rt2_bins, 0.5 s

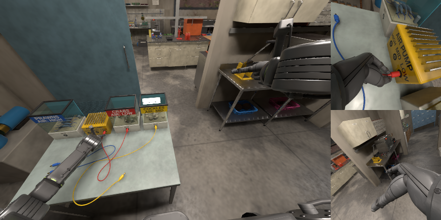R 440 -317 532, 87 16 -46, 13 -99 -10, 81, tips 13 -10 103, 18 89 104, 3 90 105, -11 90 102, -24 88 86. L 614 356 41, 76 -32 -56, 1 -87 50, 0, tips 12 -31 104, 16 -45 106, 5 -38 53, -8 -34 48, -18 -34 44. Base. Camera 129 -9 684, 73 -10 -68, -13 -99 0

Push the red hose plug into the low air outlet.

0 128 128 128 128 128 128 0 128 128 128 128 128 128 128 128 128 128 128 128 128 128 128 130 128 128 128 128 128 255 128 128 128 128 128 128 128 128 128 127 127 127 128 127 127 128 128 128
